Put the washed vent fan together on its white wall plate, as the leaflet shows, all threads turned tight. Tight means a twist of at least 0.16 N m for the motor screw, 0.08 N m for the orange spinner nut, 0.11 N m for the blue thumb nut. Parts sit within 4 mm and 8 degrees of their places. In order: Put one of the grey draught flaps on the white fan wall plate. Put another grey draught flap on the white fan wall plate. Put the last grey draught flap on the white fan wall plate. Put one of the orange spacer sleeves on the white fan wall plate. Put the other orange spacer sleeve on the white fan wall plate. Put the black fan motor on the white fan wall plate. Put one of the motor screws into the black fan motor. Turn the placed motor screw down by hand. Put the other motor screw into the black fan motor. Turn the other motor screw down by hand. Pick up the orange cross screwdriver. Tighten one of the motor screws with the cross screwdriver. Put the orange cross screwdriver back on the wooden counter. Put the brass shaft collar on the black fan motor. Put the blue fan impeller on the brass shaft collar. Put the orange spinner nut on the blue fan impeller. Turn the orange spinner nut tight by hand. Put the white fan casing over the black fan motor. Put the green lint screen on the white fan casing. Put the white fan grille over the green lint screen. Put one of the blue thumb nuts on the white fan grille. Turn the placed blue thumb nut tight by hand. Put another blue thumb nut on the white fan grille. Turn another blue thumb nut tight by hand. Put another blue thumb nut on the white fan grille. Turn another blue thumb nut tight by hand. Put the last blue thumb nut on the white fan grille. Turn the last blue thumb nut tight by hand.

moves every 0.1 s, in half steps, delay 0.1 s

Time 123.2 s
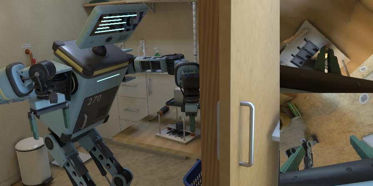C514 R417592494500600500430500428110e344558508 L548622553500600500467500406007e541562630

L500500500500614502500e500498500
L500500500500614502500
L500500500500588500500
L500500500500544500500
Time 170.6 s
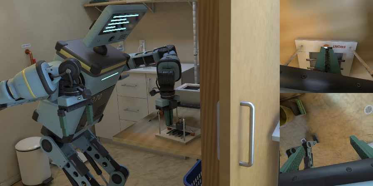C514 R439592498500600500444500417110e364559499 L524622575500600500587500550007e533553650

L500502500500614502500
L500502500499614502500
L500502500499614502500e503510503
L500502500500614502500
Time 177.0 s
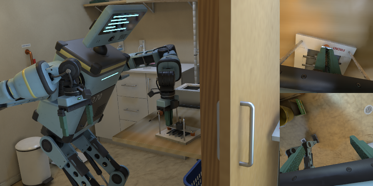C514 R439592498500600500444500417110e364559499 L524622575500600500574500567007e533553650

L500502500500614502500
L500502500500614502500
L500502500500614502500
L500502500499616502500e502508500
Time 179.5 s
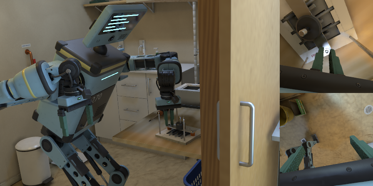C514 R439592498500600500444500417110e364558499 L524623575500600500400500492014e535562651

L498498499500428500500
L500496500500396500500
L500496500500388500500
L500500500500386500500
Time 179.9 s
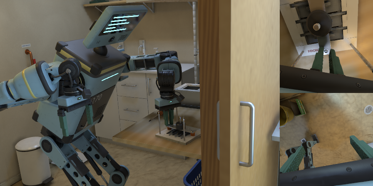C514 R439592498500600500444500417110e365559499 L524622575500600500419500441014e535560651

L500500500500386498500e498486500
L500500500500384498500
L500500500500386500500
L500504500500386500500
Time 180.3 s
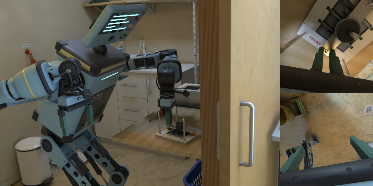C514 R439592498500600500444500417110e364558499 L524622575500600500480500402014e534558651

L500500500500384500500
L500498500500384500500
L500498500500386498500e498484500
L500500500500386498500
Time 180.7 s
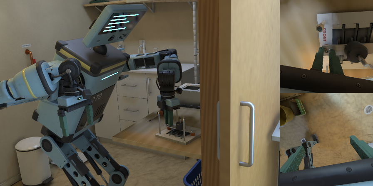C514 R439592498500600500444500417110e364558499 L524622575500600500569500427014e534557651

L500500500500388500500
L500500500500384500500
L500500500500386500500
L500500500500386500500e497484495
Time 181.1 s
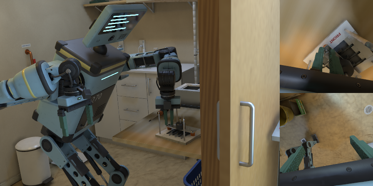C514 R439592498500600500444500417110e364558499 L524622575500600500600500503014e534555651

L500500500502386500500
L500498500501384498500
L500498500500384498500
L500500500500386498500
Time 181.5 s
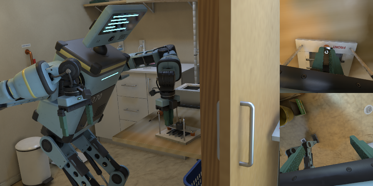C514 R439592498500600500444500417110e364559499 L524622575500600500564500577014e533552650

L500502500500386500500
L500500500500384500500e493478496
L502502500500384500500
L500502500500386500500
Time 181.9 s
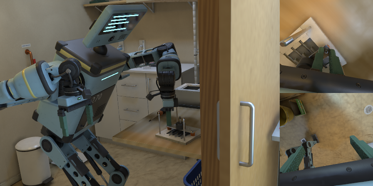C514 R439592498500600500444500417110e365559499 L524622575500600500485500599014e532548649

L500502500500388500500
L500502500500412500486
L500500500502456500500
hold
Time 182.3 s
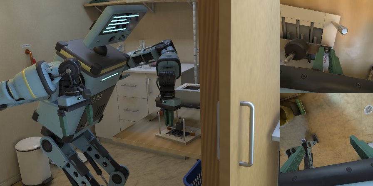C514 R439592498500600500444500417110e365559499 L524623575500600500427500568008e531546649

L500500500500498500500
L500500500500524500500
L500502500500570500500
L500502500500602500500
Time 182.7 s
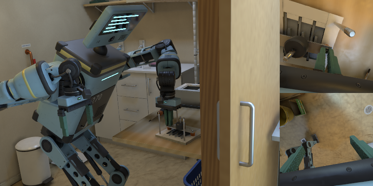C514 R439592498500600500444500417110e365559499 L524623575500600500427500569007e531546649

L500502500498612500500
L500502500499614502500
L500502500500614502500
L500502500500612500500e503508503
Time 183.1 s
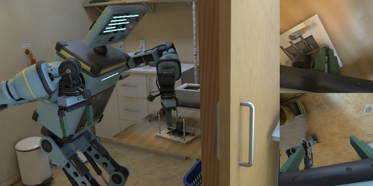C514 R439592498500600500444500417110e365559499 L524623575500600500498500600007e533550650

L500502500500612500500
L500502500500614500500
L500502500500614502500
L500502500500614502500
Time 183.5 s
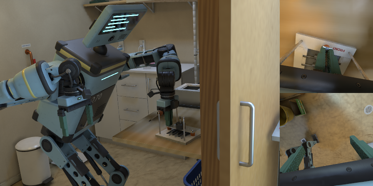C514 R439592498500600500444500417110e364558499 L524623575500600500580500560007e533554650

L500502500500614502500
L500502500500612500500
L500502500500612502500e500504502
L500502500500614502500
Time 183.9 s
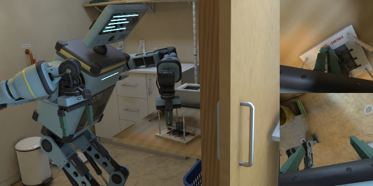C514 R439592498500600500444500417110e364558499 L524623575500600500600500492007e534556650

L500502500500616502500
L500502500500614502500
L500502500500612502500
L500502500500614502500
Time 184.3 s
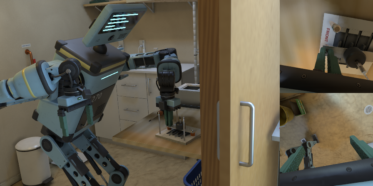C514 R439592498500600500444500417110e364558499 L524623575500600500560500420007e534557651

L500502500500614502500
L500502500500614502500
L500502500500612502500
L500502500500614502500
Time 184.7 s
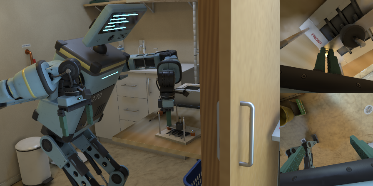C514 R439592498500600500444500417110e364558499 L524623575500600500481500402007e535560651

L500502500500612500500e500498502
L500502500500590500500
L500502500500544500500
L500502500500512500500
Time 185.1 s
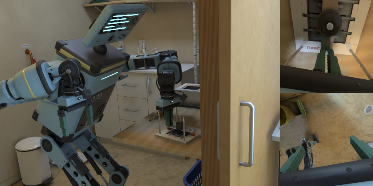C514 R438592498500600500444500417110e364558499 L524623575500600500418500443007e535560651

hold
hold
L500502500500500500510
L500502500500500500507
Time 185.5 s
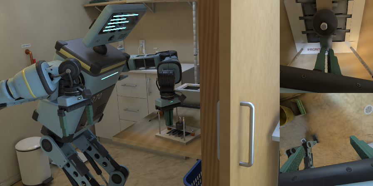C514 R439592498500600500444500417110e364558499 L524623575500600500415500448009e535560651

hold
hold
hold
L500500500500500500497
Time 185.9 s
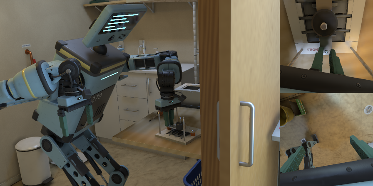C514 R439592498500600500444500417110e364558499 L524623575500600500415500448016e535560651

L500500500500500500508
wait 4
L500492500
L499480502
L498454515
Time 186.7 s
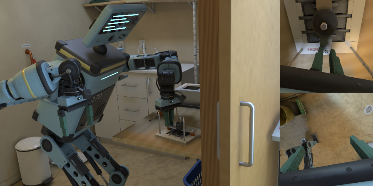C514 R439592498500600500444500417110e364558499 L524622575500600500415500448014e535560651

L497436528500498500500
L499456521500496500500
L500486508
hold
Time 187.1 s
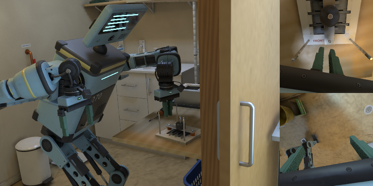C514 R439592498500600500444500417110e364558499 L524612579501600500416500446014e536555655

L500500500
L497486519500494500500
L495470545500486500534
L496472571500458500500
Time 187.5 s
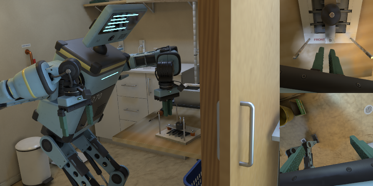C514 R439592498500600500444500417110e364558499 L523611582500600500417500444015e537553659

L492490591500428500500
L490504591500410500500
L490510583500406500500e509488576
L492512574500404502500e505490567
